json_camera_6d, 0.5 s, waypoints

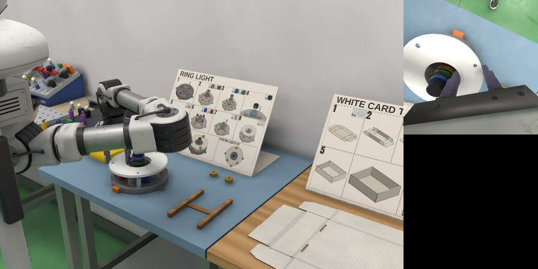R -263 78 1373, 2 92 39, -100 -2 9, 52. Base. Camera 668, -2 -92 -38
{"arm": {"position": [-0.263, 0.078, 1.373], "rotation": [-0.089, 0.392, -0.916, -0.996, -0.018, 0.089], "gripper": 0.052}, "base": [0.000, 0.000, 0.000]}

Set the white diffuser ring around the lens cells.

{"arm": {"position": [-0.263, 0.084, 1.376], "rotation": [-0.089, 0.388, -0.917, -0.996, -0.016, 0.090], "gripper": 0.067}, "base": [0.000, 0.000, 0.000]}
